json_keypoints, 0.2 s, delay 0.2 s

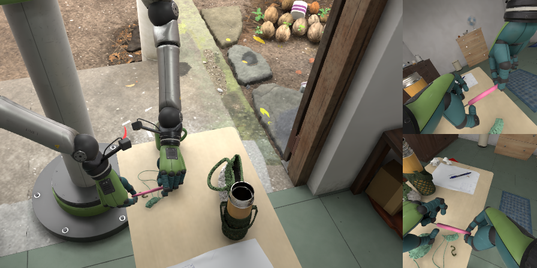R 502 94 102, -21 48 -85, 94 -16 -32, 0, tips 15 38 124, 16 55 125, 7 45 63, -10 43 56, -22 42 51. L 519 174 96, 33 -35 -88, -90 17 -40, 22, tips 17 -21 107, 17 -73 108, 6 -43 74, -9 -40 66, -22 -39 60. Camera 1083 -15 1002, -59 33 -74, 45 89 4
{"right": {"points": [526.9, 36.8, 204.7, 492.6, 95.5, 105.4, 511.3, 92.4, 99.1], "thumb": [14.6, 37.9, 123.5], "index": [16.2, 54.7, 125.2], "middle": [6.5, 45.1, 62.8], "ring": [-10.2, 43.2, 55.8], "little": [-22.0, 42.0, 51.1]}, "left": {"points": [479.8, 215.3, 201.7, 500.0, 177.2, 87.8, 537.8, 170.3, 104.5], "thumb": [16.8, -21.1, 106.5], "index": [16.6, -73.0, 107.6], "middle": [6.3, -43.2, 74.0], "ring": [-9.5, -39.9, 65.8], "little": [-21.5, -39.0, 59.7]}}

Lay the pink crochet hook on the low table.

{"right": {"points": [523.2, 34.3, 202.6, 490.5, 94.3, 103.5, 509.1, 90.6, 97.1], "thumb": [16.0, 49.5, 119.5], "index": [18.2, 42.1, 120.3], "middle": [6.5, 44.5, 63.4], "ring": [-10.4, 42.7, 55.9], "little": [-21.3, 41.2, 50.9]}, "left": {"points": [466.5, 233.9, 242.9, 482.0, 201.4, 126.5, 521.2, 196.1, 140.8], "thumb": [16.9, -21.1, 106.8], "index": [16.9, -72.9, 107.7], "middle": [6.3, -43.2, 74.1], "ring": [-9.5, -40.0, 66.0], "little": [-21.4, -38.9, 59.6]}}
